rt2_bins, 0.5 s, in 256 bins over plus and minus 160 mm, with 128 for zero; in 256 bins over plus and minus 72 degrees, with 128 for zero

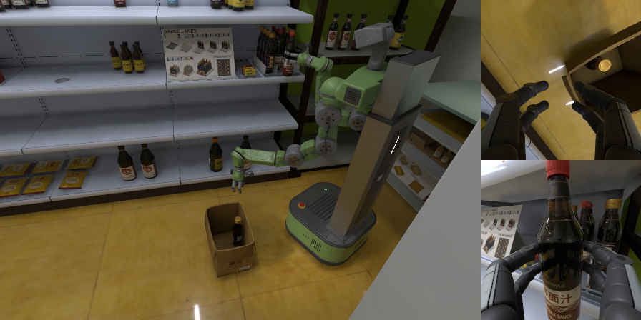R 583 -69 1064, 100 -1 0, -1 -100 -1, 57, tips 18 -35 146, 18 38 146, -18 38 146, -18 -35 145. L 412 442 385, 0 -1 -100, -61 79 0, 39, tips 19 28 147, 18 -27 146, -18 -28 147, -18 27 146. Base. Camera -497 1189 1489, 61 -51 -60, -62 -78 3

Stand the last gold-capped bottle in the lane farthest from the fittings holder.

0 128 128 128 128 128 128 170 128 128 128 128 128 128 128 128 128 128 128 128 70 173 97 128 128 165 176 128 128 128 128 128 128 128 128 128 128 128 128 128 128 128
